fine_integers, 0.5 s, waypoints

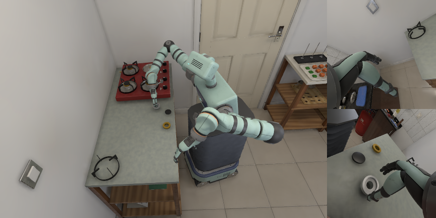R 414 -238 68, 0 0 -100, 25 97 0, 71, tips 13 -2 105, 20 81 106, 5 81 105. L 400 427 385, 0 0 -100, -97 -25 0, 81, tips 13 10 103, 18 -89 104, 3 -90 105. Base. Camera 530 816 1118, -11 -67 -73, -96 26 -9
41398,-23763,6849,-3990,-31128,37,7078,1300,-227,10461,1974,8138,10569,521,8084,10534,39976,42699,38474,-24860,19157,13,8060,1271,1034,10331,1780,-8904,10426,346,-8953,10525,0,0,0

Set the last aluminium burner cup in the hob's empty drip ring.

41519,-23819,4412,-4031,-31194,32,7039,1306,-219,10464,1970,8157,10566,515,8133,10531,39964,42700,38478,-24861,19157,21,8060,1271,1034,10331,1780,-8904,10426,346,-8953,10525,11,4,-4
